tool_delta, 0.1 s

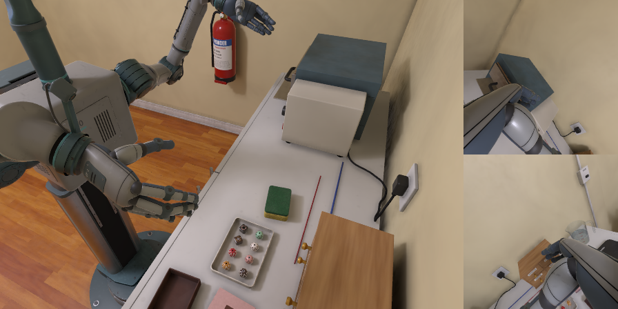R -86 321 305, 80 37 47, 43 20 -88, 93, tips 15 -10 122, 21 103 119, 4 105 123, -13 105 119, -28 101 98. L 77 295 913, 36 23 -90, -87 -27 -42, 93, tips 15 10 122, 21 -103 119, 4 -105 123, -13 -106 119, -28 -102 98. Camera 662, -1 68 73, 100 1 0

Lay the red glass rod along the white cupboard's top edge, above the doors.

R515497494 L517505496
